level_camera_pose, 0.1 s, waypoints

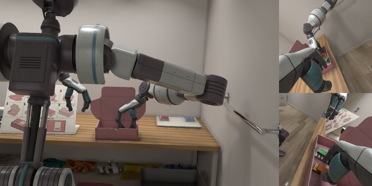R -59 470 1520, 0 100 0, -96 1 28, 32, tips 22 32 153, 30 84 154, 5 84 155. L -326 354 1467, -1 100 0, -100 -1 -9, 47, tips 21 -24 153, 30 -92 154, 6 -92 154. Base. Camera 1329, 1 17 98, 100 -3 0
R485618630500600500404501528032t500500500i500500500m500500500 L419589617499600500400499491047t500500500i500500500m500500500 B500500500

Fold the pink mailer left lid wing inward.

R486611630500600500404501528032 L419589617499600501400499491047i500501500 B499500500
